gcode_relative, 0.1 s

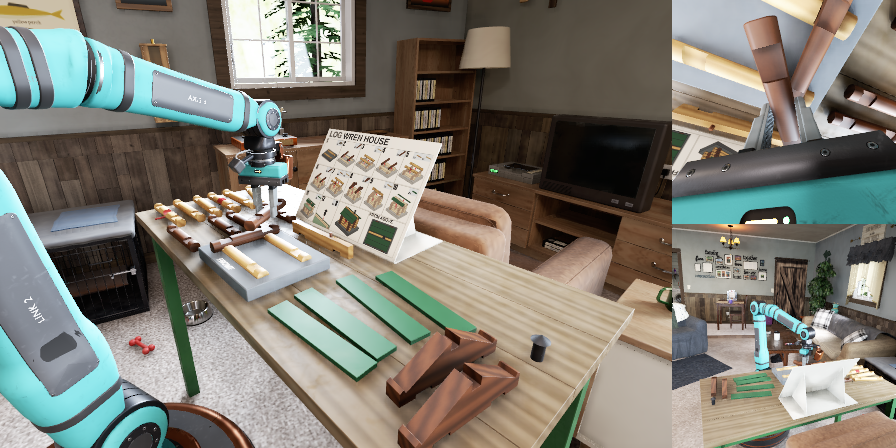R 482 158 106, 0 1 -100, -56 83 1, 28. Camera 77 -614 405, 59 72 -37, 77 -64 -2

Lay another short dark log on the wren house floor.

G91 G1 X-6.6 Y-15.5 Z-0.9 A-0.1 B0.0 C-4.0 S25.2
